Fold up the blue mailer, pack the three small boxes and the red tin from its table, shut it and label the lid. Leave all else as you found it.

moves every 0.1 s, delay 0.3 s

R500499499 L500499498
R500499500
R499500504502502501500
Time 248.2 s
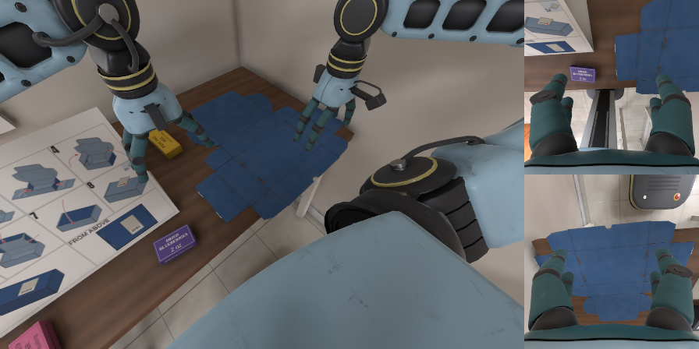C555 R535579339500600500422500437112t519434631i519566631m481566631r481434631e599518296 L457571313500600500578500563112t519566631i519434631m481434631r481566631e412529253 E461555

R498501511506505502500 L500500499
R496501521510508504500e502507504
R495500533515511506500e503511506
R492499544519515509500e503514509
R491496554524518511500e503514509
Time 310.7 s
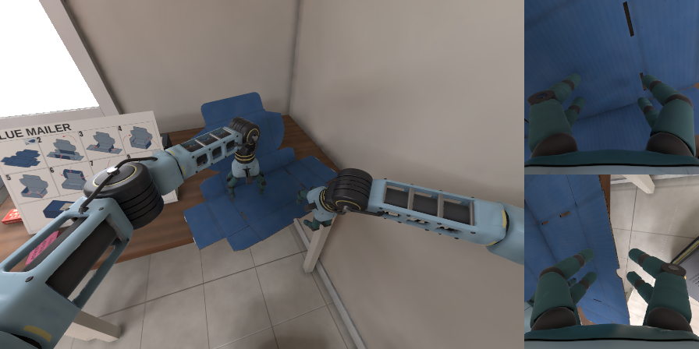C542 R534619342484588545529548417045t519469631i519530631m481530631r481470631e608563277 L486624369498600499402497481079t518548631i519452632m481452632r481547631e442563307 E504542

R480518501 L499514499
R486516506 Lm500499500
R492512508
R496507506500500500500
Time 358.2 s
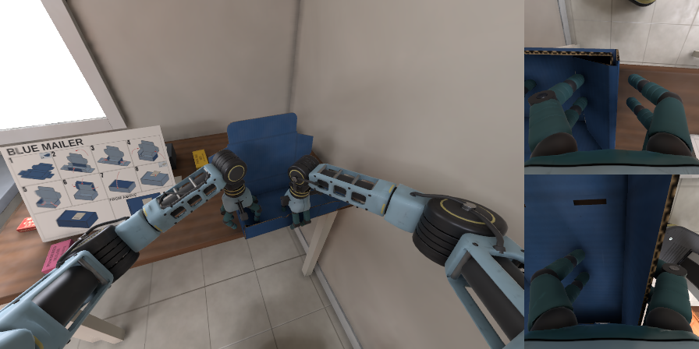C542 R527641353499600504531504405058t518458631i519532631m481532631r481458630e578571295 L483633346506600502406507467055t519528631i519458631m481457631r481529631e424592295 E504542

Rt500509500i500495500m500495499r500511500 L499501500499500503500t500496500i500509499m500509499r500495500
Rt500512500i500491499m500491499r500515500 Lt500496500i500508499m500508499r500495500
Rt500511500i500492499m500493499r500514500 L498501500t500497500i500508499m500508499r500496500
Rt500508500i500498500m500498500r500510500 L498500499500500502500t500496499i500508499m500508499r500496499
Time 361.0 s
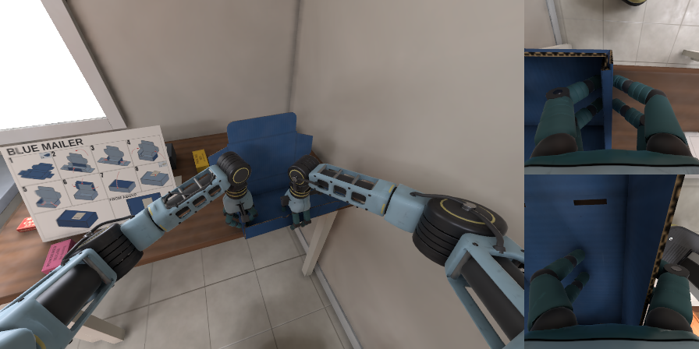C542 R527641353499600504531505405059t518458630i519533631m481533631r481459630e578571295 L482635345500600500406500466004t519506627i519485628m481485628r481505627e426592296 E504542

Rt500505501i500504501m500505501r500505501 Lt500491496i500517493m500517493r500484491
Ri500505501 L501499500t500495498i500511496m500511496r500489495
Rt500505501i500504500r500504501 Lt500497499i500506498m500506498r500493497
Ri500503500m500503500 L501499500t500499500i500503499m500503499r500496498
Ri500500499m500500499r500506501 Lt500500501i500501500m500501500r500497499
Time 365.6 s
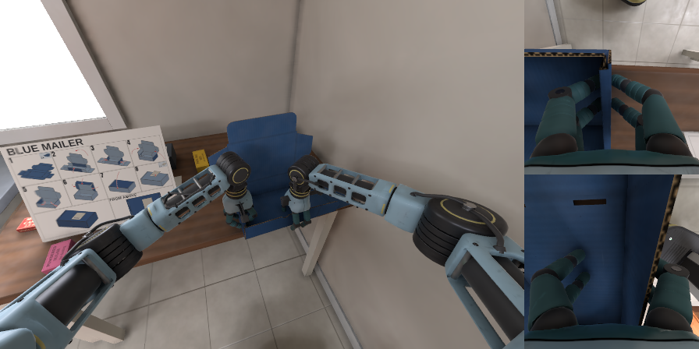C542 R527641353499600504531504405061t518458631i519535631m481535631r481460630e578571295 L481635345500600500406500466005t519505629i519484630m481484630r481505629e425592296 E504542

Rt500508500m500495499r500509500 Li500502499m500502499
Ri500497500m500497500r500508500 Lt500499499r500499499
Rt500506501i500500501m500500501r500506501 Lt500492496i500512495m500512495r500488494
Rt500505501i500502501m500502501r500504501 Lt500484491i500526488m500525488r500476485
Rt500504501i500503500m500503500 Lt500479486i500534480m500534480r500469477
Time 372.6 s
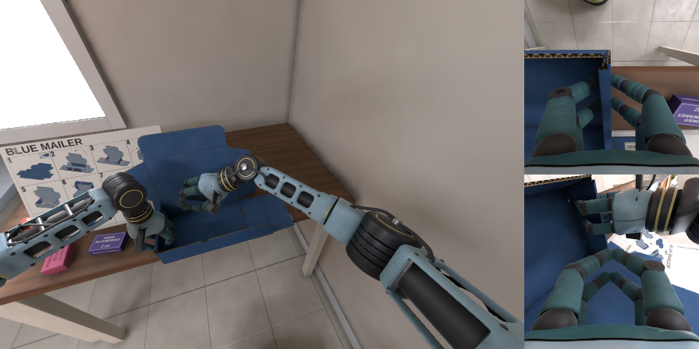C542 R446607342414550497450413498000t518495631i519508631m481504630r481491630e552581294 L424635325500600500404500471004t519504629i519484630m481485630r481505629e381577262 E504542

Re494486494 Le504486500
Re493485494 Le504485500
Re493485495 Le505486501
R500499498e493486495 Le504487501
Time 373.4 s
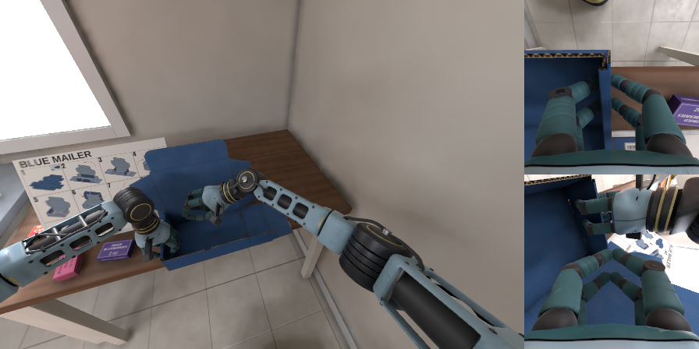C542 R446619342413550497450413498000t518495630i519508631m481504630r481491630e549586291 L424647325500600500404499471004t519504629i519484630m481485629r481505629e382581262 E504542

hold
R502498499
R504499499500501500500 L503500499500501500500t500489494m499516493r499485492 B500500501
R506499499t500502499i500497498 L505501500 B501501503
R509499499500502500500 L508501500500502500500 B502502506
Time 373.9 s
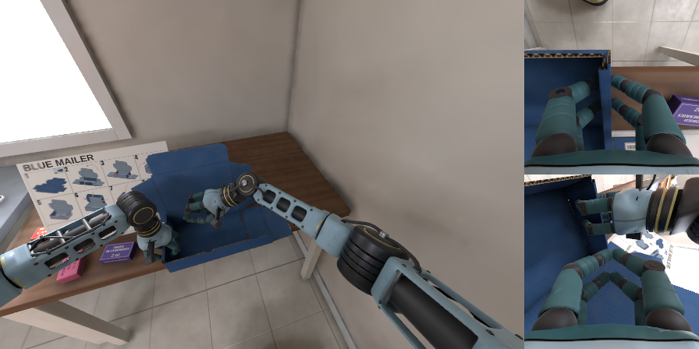C542 R446622342414550497450413498000t518495630i519508631m481504630r481491630e548587291 L424650325500600500404500471004t519504629i519484630m481485629r481505629e383582262 E504542

R512499499 L511501500 B503503508
R514499499500502500500 L513500501500503500500 B503504510
R518500499500503500500 L516500501500503500500 B503505512
R521499499500503500500 L518500502500504500500 B504505514
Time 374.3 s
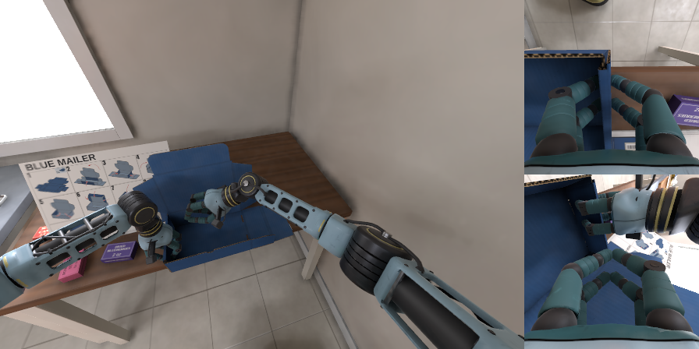C542 R447622342414550498450414499000t518495630i519508631m481504630r481491630e550587291 L425650326500600500404500472004t519504628i519484630m481485629r481505629e383583263 E504542

R524499498500504501500 L521500501500504500500 B505506515
R527499498500504501500 L524501502500504501500 B505506517
R529500497500504500500 L527501502500504501500 B506507518
R531500496500505500500 L529500501500505500500 B506507520
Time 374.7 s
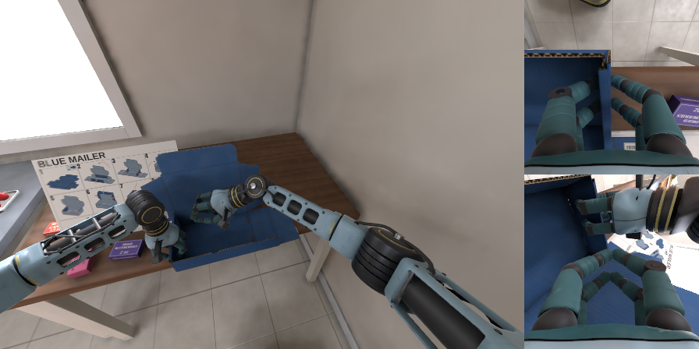C542 R451622342414550501450414500000t518495630i519508630m481504630r481491630e556588291 L429650326500600500403500475004t519504628i519484630m481485630r481505629e384585264 E504542

R533500496500505500500 L531501501500505500500 B507508521
R535500496500505500500 L532500501500506500500 B507509522
R536499495500505500500 L533500500500506500500 B507509523
R537499495500506500500 L534500500500506500500 B507509524
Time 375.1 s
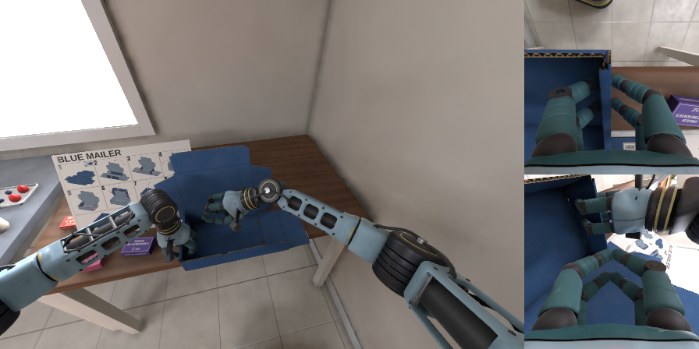C542 R461622342414550506450413503000t518495630i519508630m481504630r481491630e567590289 L438650327500600500402500480004t519504628i519484630m481485630r481505629e389589269 E504542

R538499493500506500500 L535500499500506500500 B507509525
R539499492499506501500 L536501499500506500500 B507509525
R539500492499506501500 L536500498500507500500 B507509525
R539499491500506500500 L537500497500507500500 B508509525
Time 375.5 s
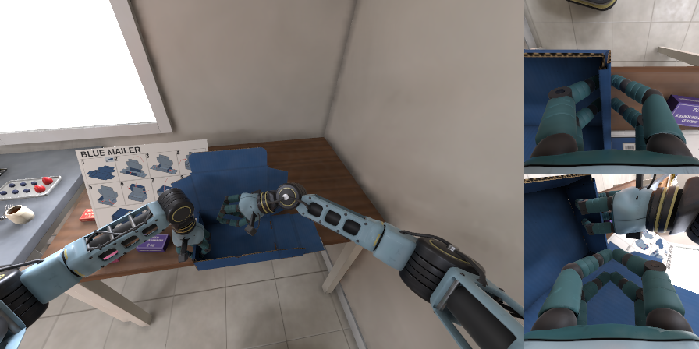C542 R472622341414550512450414506000t518495630i519508630m481504630r481491630e579590286 L448650327500600500401500487004t519504628i519484630m481485630r481505629e395593273 E504542

R538500491500506500500 L536500496500507500500 B508509524
R537500490500506500500 L536501496500506500500 B508509524
R536500490500506500500 L535500496500506500500 B507509523
R535500489500505500500 L534500495500506500500 B507509523
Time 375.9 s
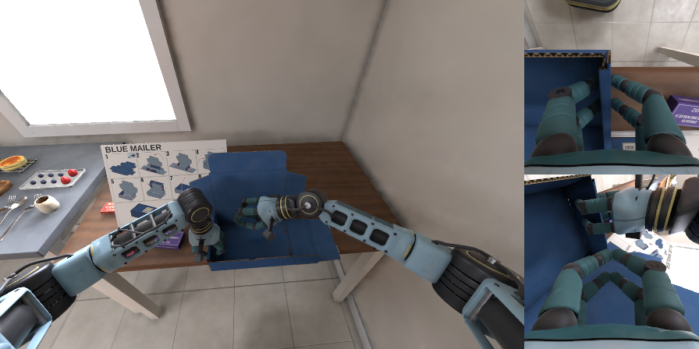C542 R485622339415550518451413510000t518495630i519508630m481504630r481491630e591590280 L460650327500600500400500494004t519504628i519484630m481485630r481505629e402596278 E504542

R533499489500505500500 L533500495500506500500 B506508522
R531499489500505500500 L531501495500505500500 B506508521
R529499489500505500500 L529500494501505500500 B506507519
R527500489500504500500 L527500494501505500500 B506507517
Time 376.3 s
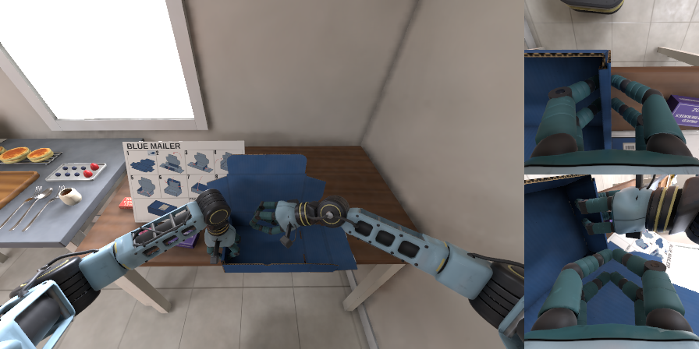C542 R497622336417550524452413514000t518495630i519508630m481504630r481491630e601588273 L471650326499600499400499501004t519504628i519484630m481485629r481505629e410599282 E504542

R524500490500504500500 L524500494500505500500 B505506516
R522500491 L522500495500504500500 B504505515
R519499492500503500500 L519500495500503500500 B504505513
R516499492500503500500 L517500495500503500500 B503504511
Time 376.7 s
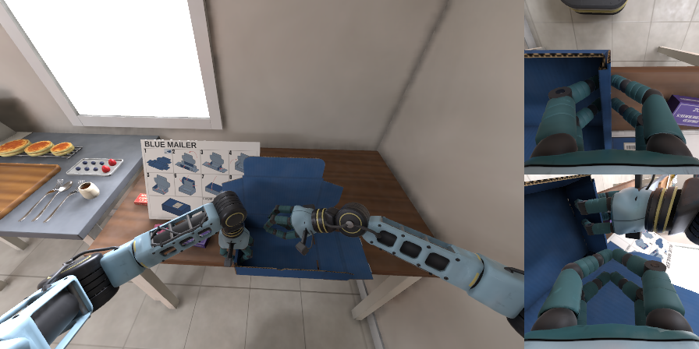C542 R506622333418550528453413516000t518495630i519508630m481504630r481491630e608585267 L480650325500600500400500506004t519504628i519484630m481485629r481505629e416600284 E504542

R513500493 L513500496500503500500 B503503508
R510500495500502500500 L510500497 B502502506
R508500496 L507500497 B501502504
L505500498 B501501503
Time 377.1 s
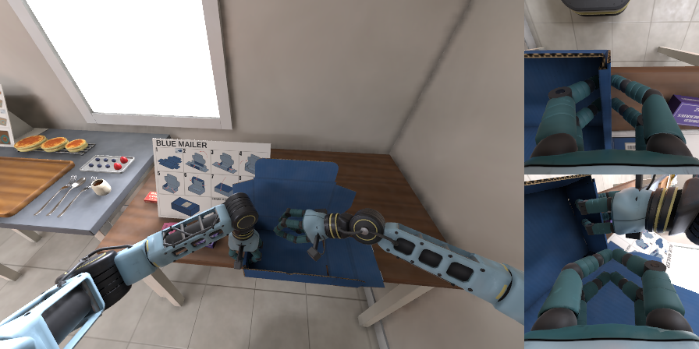C542 R514622330420550532453413518000t518495630i519508630m481504630r481491630e613583261 L487650323499600500401499511004t519504628i519484630m481485629r481505629e421601286 E504542

hold
hold
hold
R500499499
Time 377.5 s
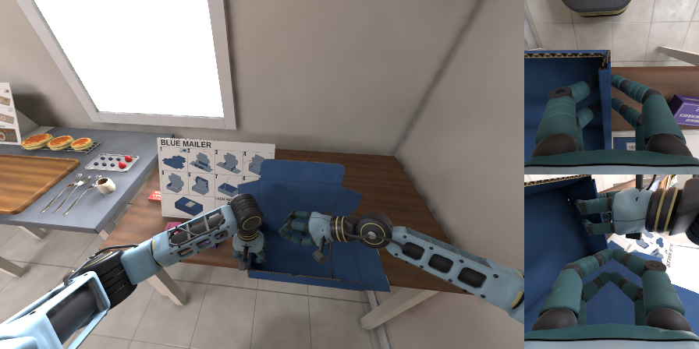C542 R517622329420550533454413519000t518495630i519508630m481504630r481491630e615582258 L490650322499600500401499513004t519504628i519484630m481485629r481505629e423601286 E504542

Rt500501499
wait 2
R498500501 Lt500488493i499518492m499516494r499485492
R490501508 L500502499503500500500t500491495i499514495m499511497r499489495
R482503517500499500500 L500504499505500499500t500493496i499510496m499508498r499492496
R474504524 L500507499507499499500t500495497i499508497m499506498r499494497
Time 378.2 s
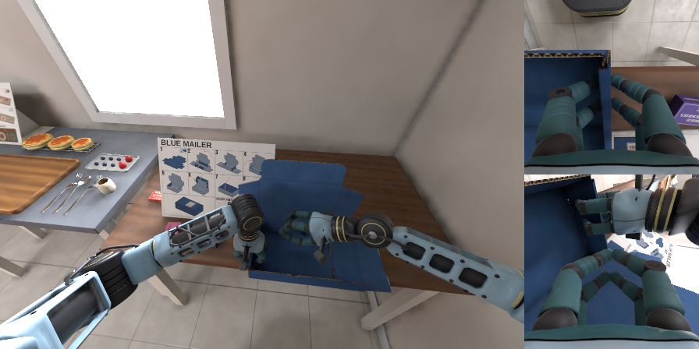C542 R517622329420550533454413519000t518494630i519508630m481504630r481491630e615582258 L490650322499600500401499513004t519504628i519484630m481485629r481505629e423601286 E504542

R472506527t500502500 L500509499508499499500t500496498i499506498m499504499r499495498
R471509524 L500511499508499499500t500497499i499505498m499503499r499497498
R472512519500500500500 L500512499508499499500t500498500i499504499m499503499r499498499
R472514512 L500509499506500499500i499504499m499502499r499498499
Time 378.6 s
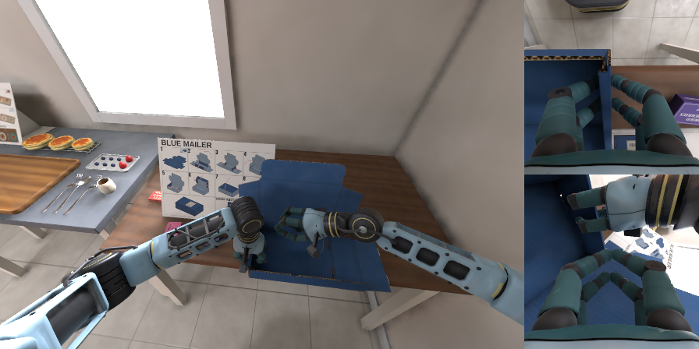C542 R512623334420550532454413519000t518494630i519508630m481504630r481491630e611585263 L490650323500600504401500513004t519505628i519484630m481484630r481505629e422602286 E504542

R473515507 Li499503500r499498500
R474516504 Li499502500m499501500r499498500
R476516502 Lt500498500i499503500m499501500r499498500
R483512501 Li499503499r499498499
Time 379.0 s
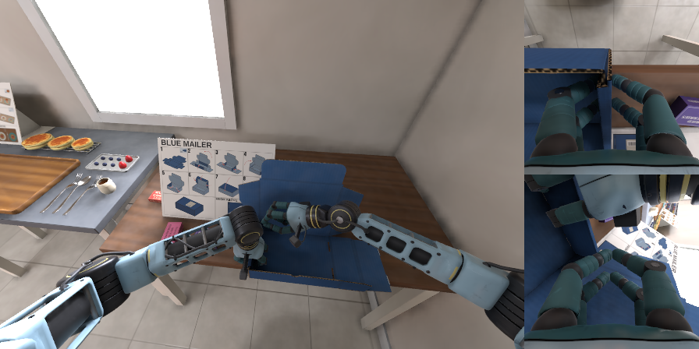C542 R504626340419550532454413519000t518495631i519508630m481504630r481491630e603589271 L491652322501599512401500512006t519506629i519484630m481484630r481506629e420603284 E504542

Li499503499r499498499
Li499503499r499498499
R499500499 Li499503499r499498499
Li499502499r499498499
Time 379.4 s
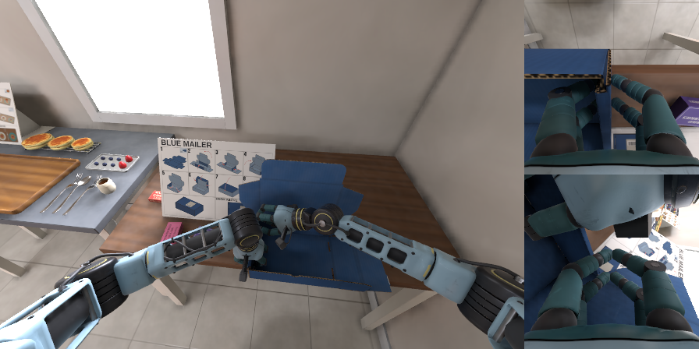C542 R495631342419550532454413519000t518495631i519508630m481504630r481491630e596592274 L491653322502599514401500512006t519506629i519483630m481483630r481506630e420603283 E504542

Lr499498500
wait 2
R500499498
hold
R500499498
hold
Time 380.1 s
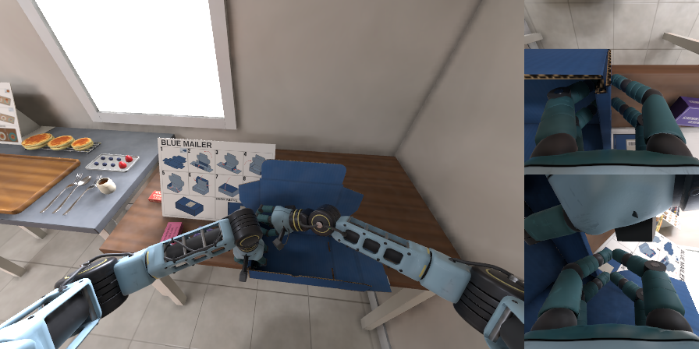C542 R495632342420550532454413519000t518495631i519508630m481504630r481491630e596593274 L490653322502599514401500512006t519506630i519483630m481483630r481506630e420603283 E504542

hold
R500504499t500502499
R500509499
R500513498i500496499
R500514498
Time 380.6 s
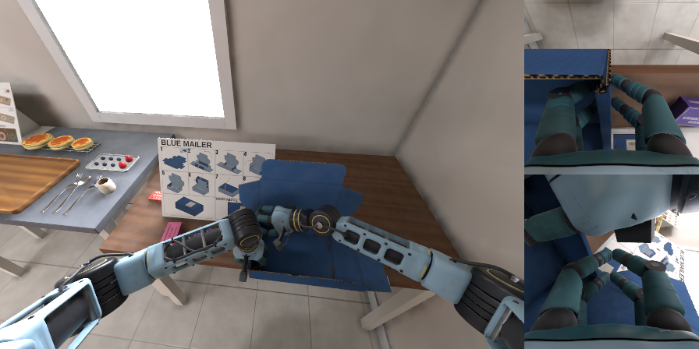C542 R495632342420550532454413519000t518495631i519508630m481504630r481491630e596593274 L490653322502599514401500512006t519506630i519483630m481483630r481506630e420603283 E504542

R500513498 Li499502500r499498499
R500511499
R499511499t500506498i500490496m500491496r500507497
R499512499t500514492i500475485m500476485r500520488
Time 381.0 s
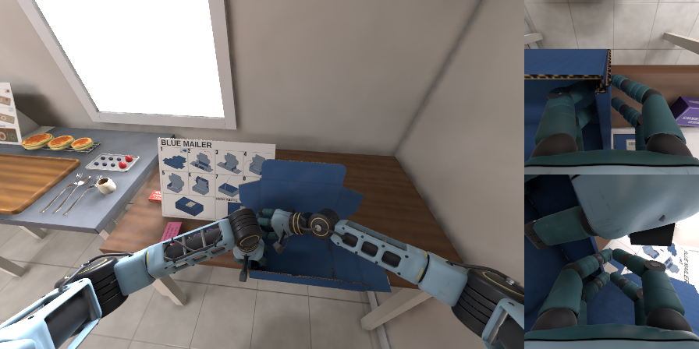C542 R495636342419550532454413518000t518495630i519508631m481504630r481491630e595594273 L490653322502599514401500512006t519506630i519483630m481483630r481506630e420603283 E504542

R499513499t500521486i500463472m500465473r500530478
R499512500i500461471m500464472
Li499502500
Rr500526481 Li499502499r499497498
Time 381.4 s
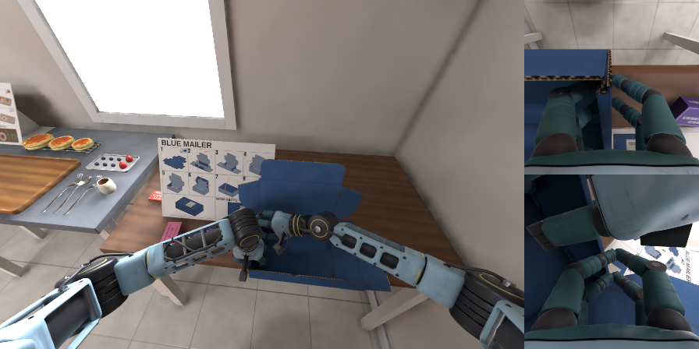C542 R495638342419549532454413518000t518501628i519510631m481506631r481497628e594595274 L490653323501599514401500512006t519506630i519483630m481483630r481506630e420603284 E504542

Ri500459471r500525482
hold
Ri500459470
hold
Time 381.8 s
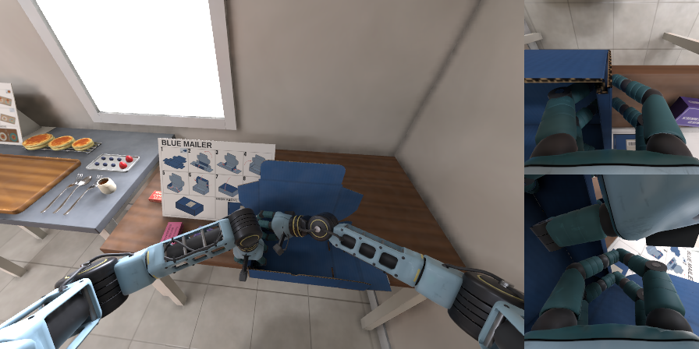C542 R495639342419549532454413519000t518504626i519511632m481507631r481499626e594596274 L490653323501599514401500512006t519506630i519483630m481483630r481506630e420603284 E504542

hold
R498498499 Lt500499500i500501500m500501500r500499500
R499488499 Lt500499500i500500501m500499500r500500501
R500478499 Lt500502500i500498500m500498500r500502500
R505470499t501518488 Lt500504500i500496500m500495500r500504500
R518468496 L500499498t500516500i500489500m500490500r500514500
R532470493500499500500t501518488i500461471m500464472 Lt500527501i500476500m500478501r500526501
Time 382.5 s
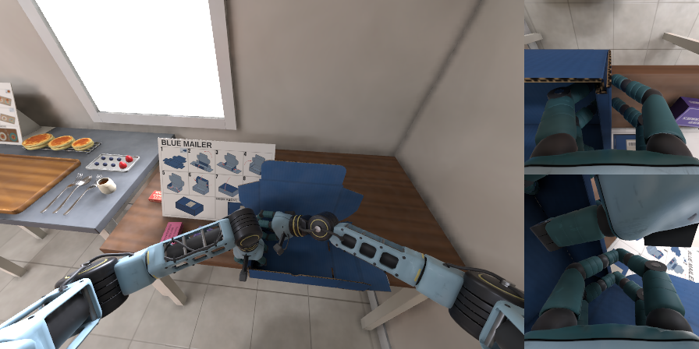C542 R495638342419550532454413519000t518502627i519510632m481507631r481499626e594595273 L490653323501599514401500512007t519506630i519483630m481483630r481507630e420603284 E504542

R541478487499498497500t500505496i500475484m500477485r500511493 L502499500t500534501i500467500m500468500r500535501
R546487480497496495500t500478504i500506498m500509499r500482504 L503499502499499501500t500529500i500473500m500473500r500531500
R552495471496494491500t500461504i500532500m500534500r500460505 L504499503498499501500i500487500m500486500r500520500
R557499464494492489500i500536501m500537501r500460505 L503499504498500501500i500498500m500497500r500510500
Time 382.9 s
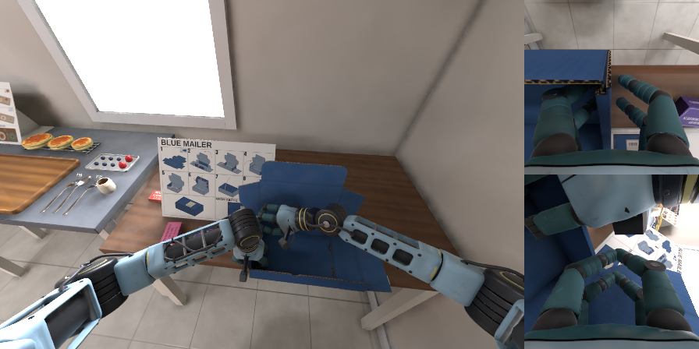C542 R498630341420550532453413519000t519501627i519509632m481507631r481499626e600591272 L491653322502599514401500512024t519516630i519476631m481476631r481514630e420603283 E504542

R561499460493492486500t500474500 L503499504498500501500m500501500
R563499458492491483500i500514499m500514499 L503499504498500501500r500502500
R563499458491491480500t500495499i500505499m500505499r500496499 L503499503498500501500
R563500458491491478500 L503499504498500501500
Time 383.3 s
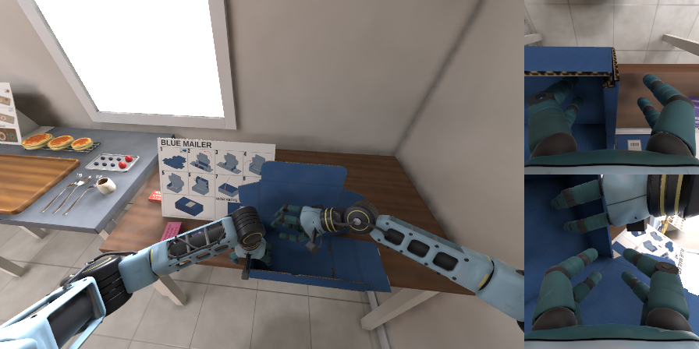C542 R516626333423558527446418519045t519468632i519530632m481530632r481470632e611584263 L492653323501599512401499511084t519549631i519449631m481449631r481548631e422603284 E504542

R562501457490491476500 L503499504498500501500
R561502456489491474500 L504499504
R560504455488491473500 L503499504498500501500
R559506453488491473500 L503499504
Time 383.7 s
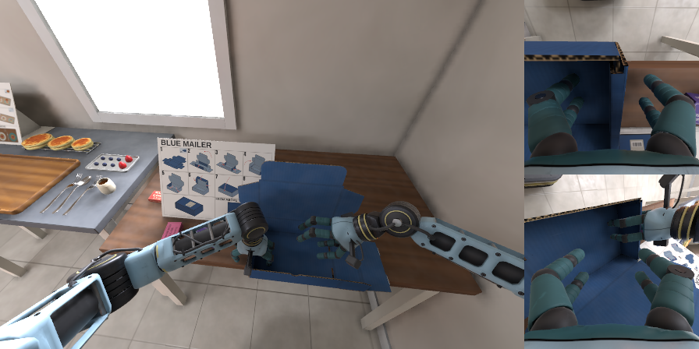C542 R537626320434574515429433520070t519457631i519543631m481543631r481457631e620573253 L493653325499600509401498512084t519550631i519450631m481450631r481549631e424602286 E504542

R557510451488491474500 L503499504498500501500
R554514451488491476500 L503499503498500501500
R547519454488493480500 L503499503498500501500
R539522459490494485500 L503499504498500501500
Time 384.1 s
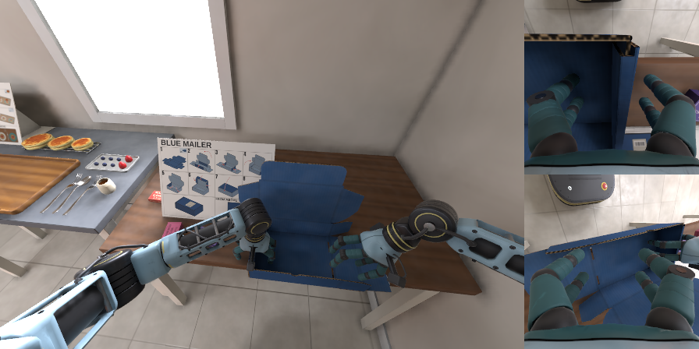C542 R557628305457590500411458519070t519457631i519543631m481543631r481457631e625565244 L494653326498600507401497511084t519550631i519450631m481450631r481550631e427602287 E504542

R525518472493496490500 L503499504
R513510484 L503499504498500501500
L503499504
L503499504498500501500
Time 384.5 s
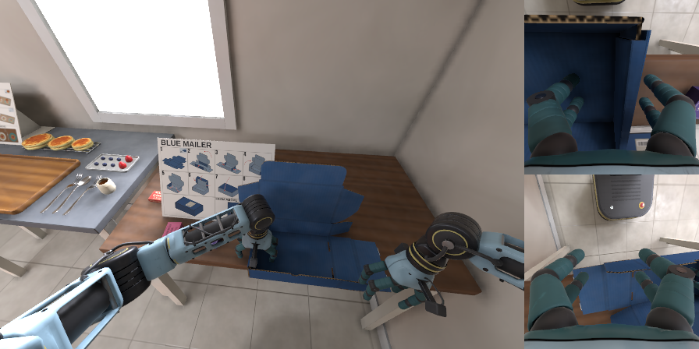C542 R574633290479597487403481515070t519457631i519543631m481543631r481457631e626560237 L495653328497600505401496512084t519550631i519450631m481450631r481550631e430601289 E504542

L503499504498500501500
R499500499 L503500503
L502504502
L500509501
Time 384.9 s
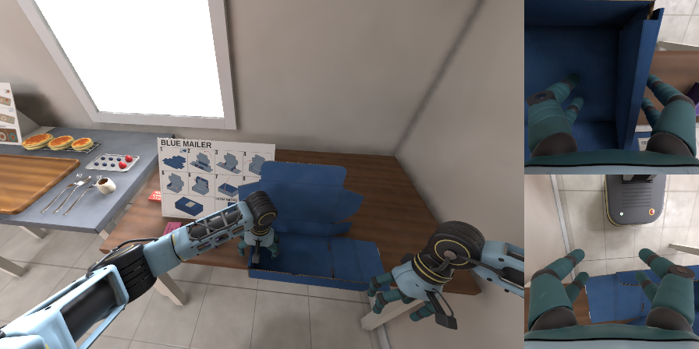C542 R577636286484597483402486514070t519457631i519543631m481543631r481457631e627559235 L496652329496600502401495512084t519550631i519450631m481450631r481550631e432600290 E504542

L499512500500500500500
L499513499
L499509499
hold
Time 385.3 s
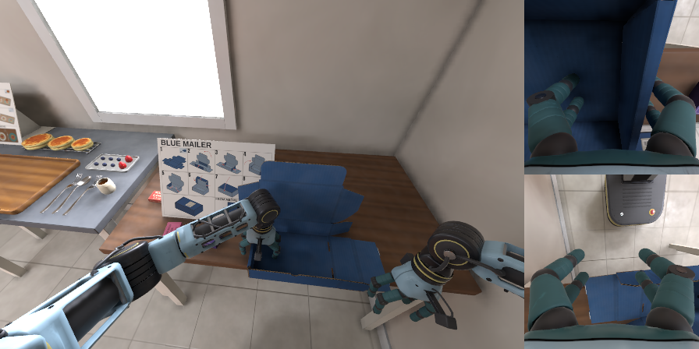C542 R577636286484597483402487514070t519457631i519543631m481543631r481457631e626559235 L497654330495600501401495512084t519550631i519450631m481450631r481550631e434600290 E504542

Lm500499500
L499507499
hold
Li500499500
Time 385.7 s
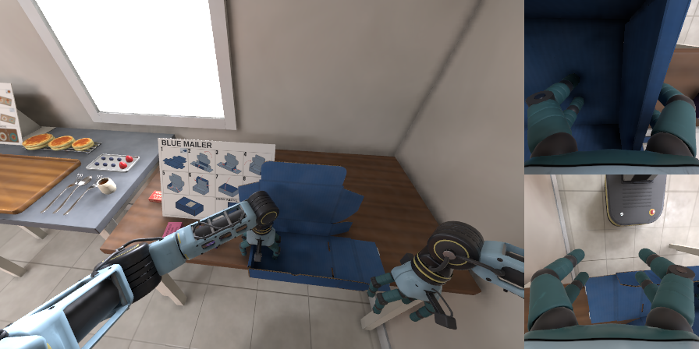C542 R577636287484597483402487514070t519457631i519543631m481543631r481457631e627560236 L498655331497600501401497512083t519550631i519450631m481451631r481550631e435601291 E504542

hold
Lm500498500
hold
Li500499501
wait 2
R500516501508500499500 Lm500497501
R501532502515500498500
R502544502520500498500
